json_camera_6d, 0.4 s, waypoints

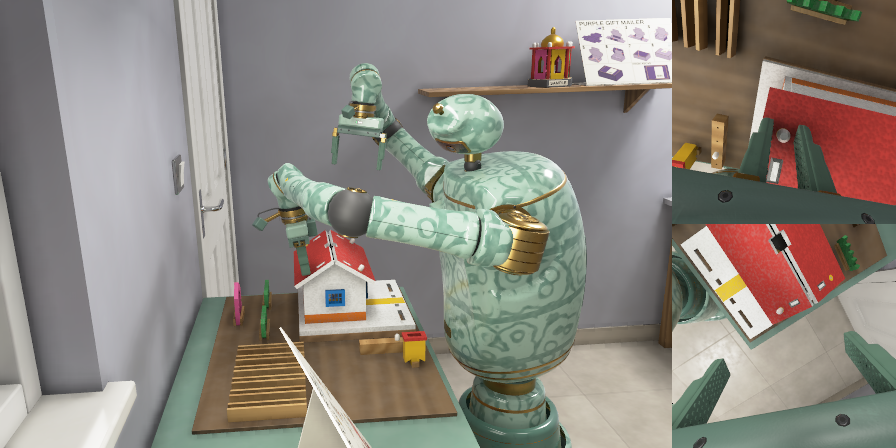R 55 -162 1603, -10 97 23, -96 -15 22, 110. L -73 104 1445, 18 94 28, -8 -27 96, 22. Base. Camera 1479, -3 -96 -28
{"right": {"position": [0.055, -0.162, 1.603], "rotation": [-0.245, 0.197, -0.949, -0.964, -0.151, 0.217], "gripper": 0.110}, "left": {"position": [-0.073, 0.104, 1.445], "rotation": [-0.981, 0.191, -0.027, -0.079, -0.268, 0.960], "gripper": 0.022}, "base": [0.000, 0.000, 0.000]}

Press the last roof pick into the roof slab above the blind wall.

{"right": {"position": [0.064, -0.138, 1.567], "rotation": [0.075, 0.274, -0.959, -0.996, -0.029, -0.086], "gripper": 0.072}, "left": {"position": [-0.069, 0.062, 1.406], "rotation": [-0.990, 0.105, 0.098, 0.055, -0.353, 0.934], "gripper": 0.022}, "base": [0.000, 0.000, 0.000]}
